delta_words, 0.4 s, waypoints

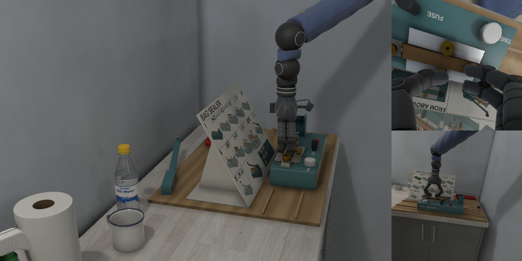R 270 555 1431, -1 100 -5, -11 -5 -99, 24, tips 0 -25 159, 15 21 160, -15 22 160. Base. Camera 657, -1 32 95, 100 3 0

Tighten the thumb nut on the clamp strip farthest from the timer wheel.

R left 14 down 5 away 18 tipaway 0 close 1t500501501i500500500m500500500 B500500500
